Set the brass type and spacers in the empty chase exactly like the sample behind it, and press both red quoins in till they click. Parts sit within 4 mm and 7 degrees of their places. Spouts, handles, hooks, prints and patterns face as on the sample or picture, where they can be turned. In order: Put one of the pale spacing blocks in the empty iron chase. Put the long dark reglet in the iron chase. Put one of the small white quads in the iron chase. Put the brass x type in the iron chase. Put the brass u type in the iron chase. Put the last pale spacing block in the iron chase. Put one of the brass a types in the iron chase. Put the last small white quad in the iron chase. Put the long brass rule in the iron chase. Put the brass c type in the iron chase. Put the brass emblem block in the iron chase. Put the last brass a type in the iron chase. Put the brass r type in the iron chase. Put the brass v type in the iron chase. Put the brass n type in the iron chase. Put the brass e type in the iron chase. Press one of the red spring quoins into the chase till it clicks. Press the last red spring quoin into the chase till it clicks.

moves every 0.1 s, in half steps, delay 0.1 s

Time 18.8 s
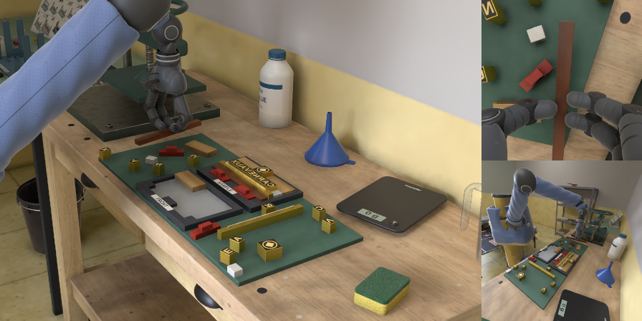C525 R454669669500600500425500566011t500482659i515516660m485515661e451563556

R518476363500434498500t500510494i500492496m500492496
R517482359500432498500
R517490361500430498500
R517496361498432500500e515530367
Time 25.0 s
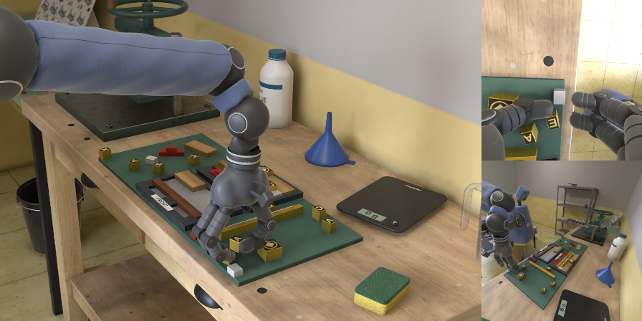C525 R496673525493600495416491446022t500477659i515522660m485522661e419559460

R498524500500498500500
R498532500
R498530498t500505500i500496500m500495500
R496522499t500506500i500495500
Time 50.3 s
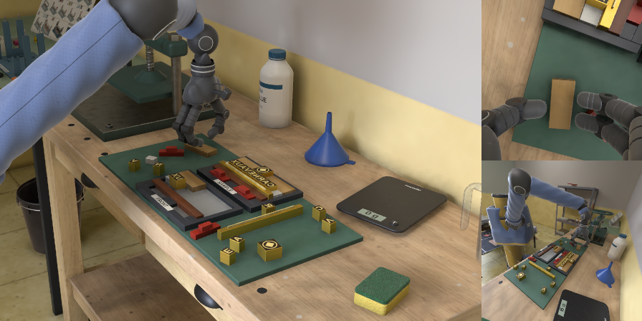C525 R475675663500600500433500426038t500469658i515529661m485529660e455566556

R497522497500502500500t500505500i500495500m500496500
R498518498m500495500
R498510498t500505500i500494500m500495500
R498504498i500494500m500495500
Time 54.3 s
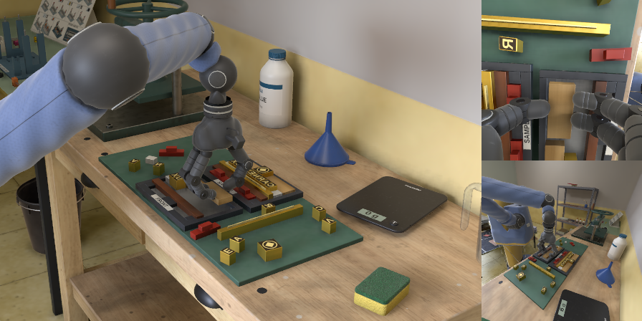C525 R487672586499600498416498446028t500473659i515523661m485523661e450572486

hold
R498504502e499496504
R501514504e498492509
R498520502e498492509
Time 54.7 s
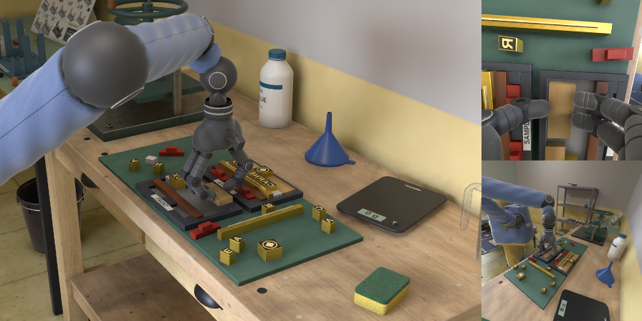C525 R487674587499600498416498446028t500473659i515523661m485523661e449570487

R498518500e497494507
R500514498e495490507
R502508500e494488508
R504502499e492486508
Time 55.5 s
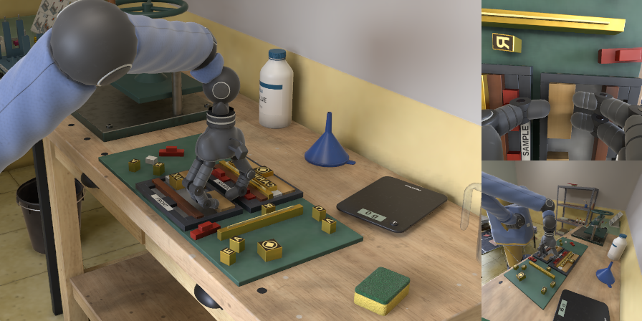C525 R488678587499600498416498446028t500473659i515523661m485524661e445564490

hold
R500498498t500510495i500492497m500492497
R500500498t500504498i500497499m500497499
Rt500499500i500501500m500501500
R500498498
R500492498t500497500i500502500m500502500
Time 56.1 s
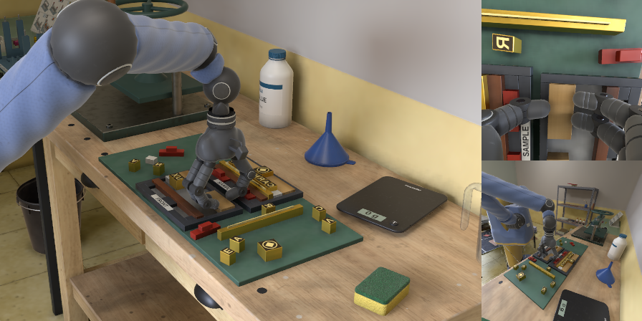C525 R488678587499600498416498446029t500473659i515524661m485524661e446564490

R498484500t500496500i500503500m500503500
R493470504500502500500t500495500i500506500m500505500
R484462510500506500500t500507499i500495499m500495499
R462462531500520500500t500505499i500496499m500497499
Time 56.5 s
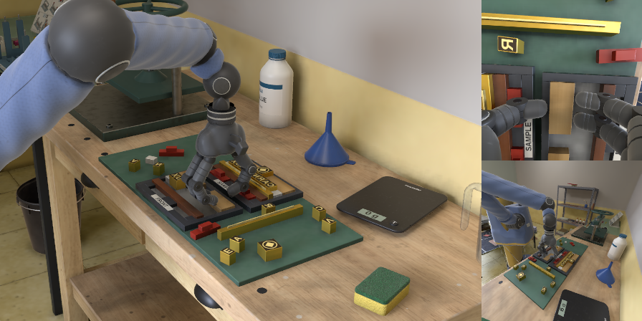C525 R487674588499600499415498447035t500470659i515527661m485527661e444562491

R439468555500534500500t500508498i500493498m500494498
R417472576500546500500t500501500i500499499m500499500
R403476586500552500500t500502499i500497499m500497499
R398482591502554500500t500500501i500499501m500498501
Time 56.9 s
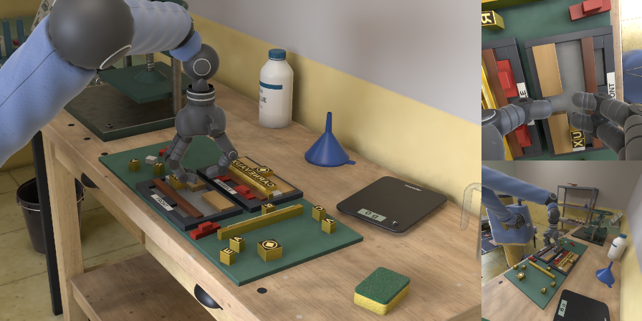C525 R472668602499600499403499475024t500476658i515522659m485522659e444559499

R396490591502556500500t500501500i500498500m500498500
R397500589502556500500t500505498i500495498m500495498
R397508589502556500500t500501500i500499500m500499500
R405516585502552502500t500500501i500501501m500501501e526512576
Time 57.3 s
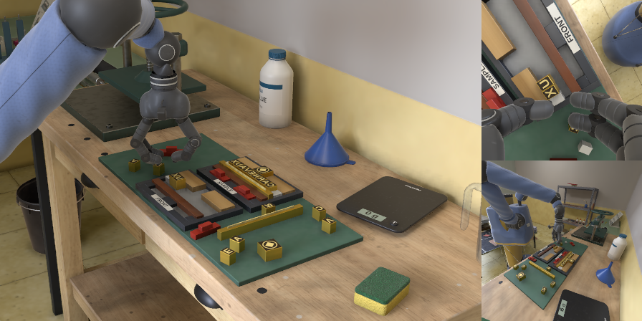C525 R451668621501600499401501515017t500480657i515518659m485519659e445556514

R413518577502546502500e537528572
R430518561502538502500e532526558
R447512545502528502500
R465506528502518502500
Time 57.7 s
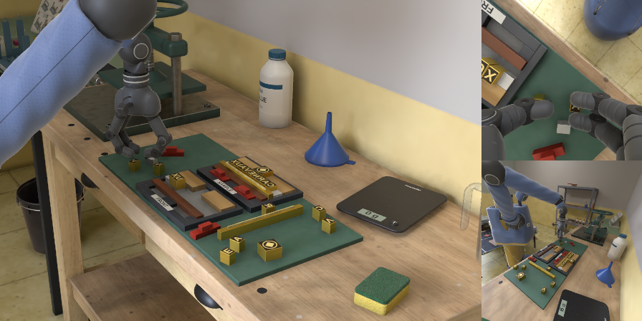C525 R437672634501600499409501541020t500478658i515520660m485521660e448557529

R480502513502510502500
R493502504
R498502500
R498500500
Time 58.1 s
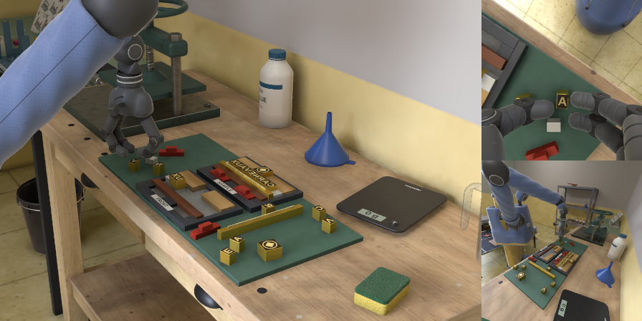C525 R435673636500600500411501545020t500478658i515520660m485521660e449558530

hold
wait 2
R496506499
R496512501
R496516501
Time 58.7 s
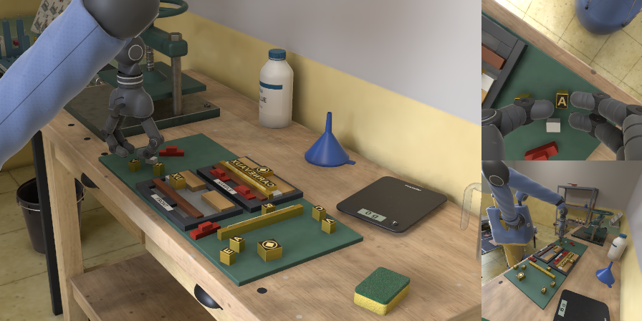C525 R435674636500600500411500545020t500478658i515520660m485521660e450559531

R496514501t500504500i500496500m500496500
R496512499t500505500i500495500m500495500
R498506498i500495500m500495500
R498502498t500499500i500495500m500495500
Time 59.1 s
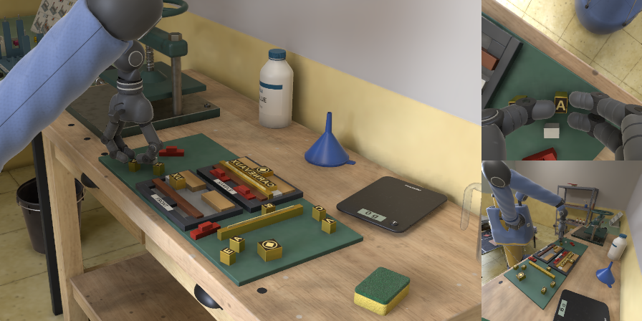C525 R434677636500600500411500545013t500482658i515517660m485517660e451559532

Ri500499500m500495500
R498498498t500501499i500498499m500499499
R498496498t500503499m500499499
R498494498t500504499i500498499m500499499
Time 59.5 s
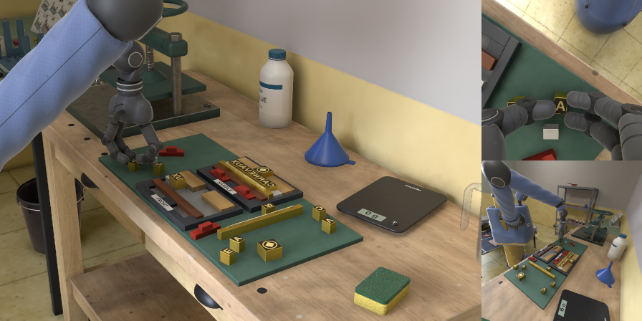C525 R434677637500600500411500545012t500481658i515515660m485515660e451559532

R498492498m500498499
Ri500497499m500497499
Rt500504498i500496499m500496498
Rt500505498
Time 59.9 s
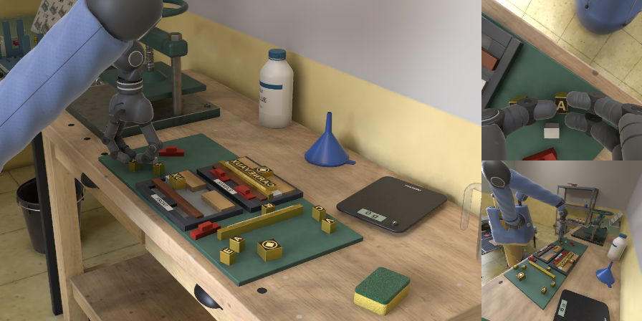C525 R434677636500600500411500545011t500482659i515515660m485515660e450559531

hold
R498494498t500506497i500495498m500495498
R498490498
R498482498t500507496i500494497m500494497
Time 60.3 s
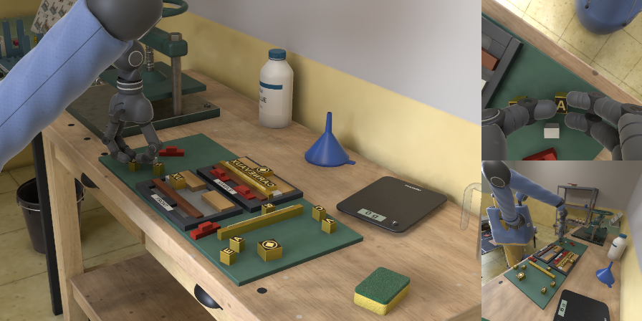C525 R434676636500600500411500545011t500482659i515515661m485515661e450559531

R496466501
R498452500500496500500
R505452495500484500500
R511464485500468500500
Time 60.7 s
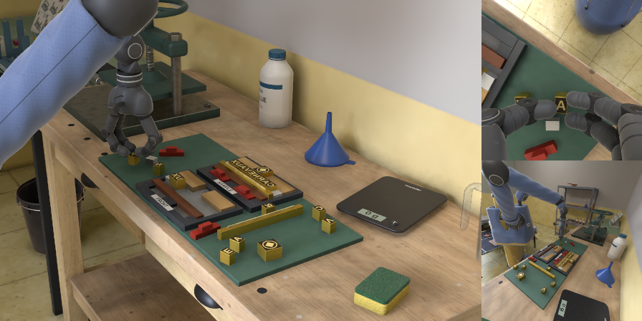C525 R434671636500600500410500544011t500482659i515515661m485515661e448557530

R521476475502444500500
R530482469502426498500
R535484463502416498500e497500458
R535484463500412498500e497502460
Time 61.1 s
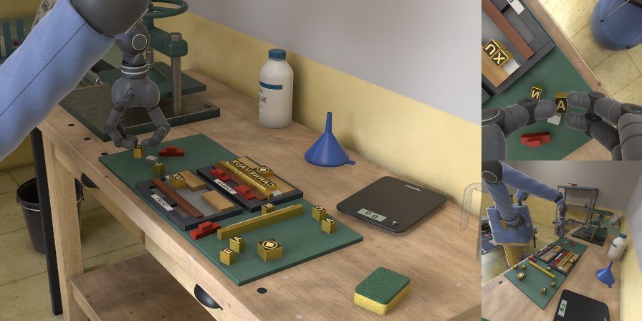C525 R440665631500600501400500502011t500482659i515515661m485515661e445555521

R535488463500410498500e495502460
R535490463501410496500
R535492463501410496500
R534492461499410496500
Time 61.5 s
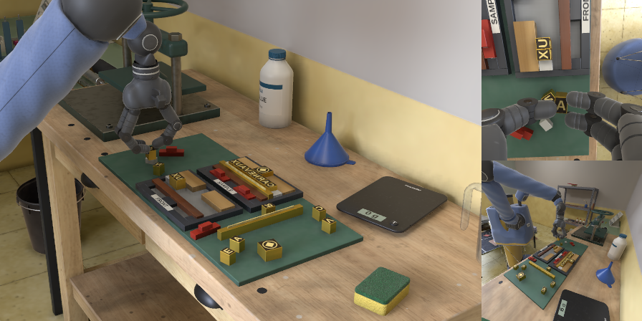C525 R448663623501600502419502442011t500482659i515515661m485515661e443555512

R535496463499410496500
R535500463499412496500
R535502463499412496500
R534504461499410496500
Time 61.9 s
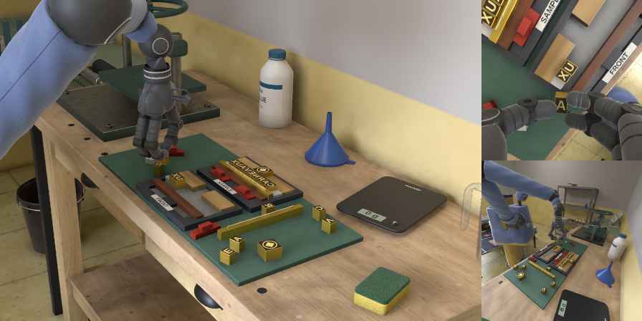C525 R456664616501600503470503405011t500482659i515515661m485515661e441554505

R535506463501412496500e516526463
R533508464501416496500e532542460
R530508469499426496500e522532470
R521506477499442496500
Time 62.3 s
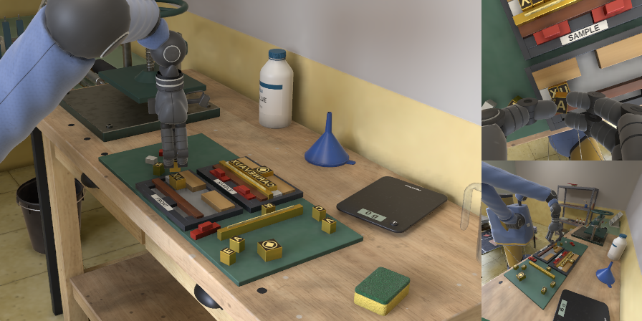C525 R463666608502600504531504405011t500482659i515515661m485515661e444560497

R511500485499460496500
R504498491499478496500
R501498496
R500500498
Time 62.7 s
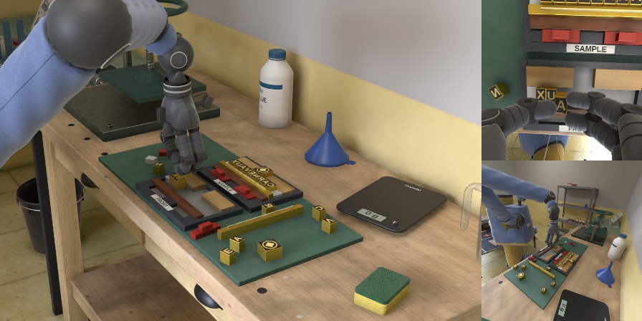C525 R466667606503600504554502416011t500482659i515515661m485515661e443560495

R498500498500500500500
hold
R496498499
hold
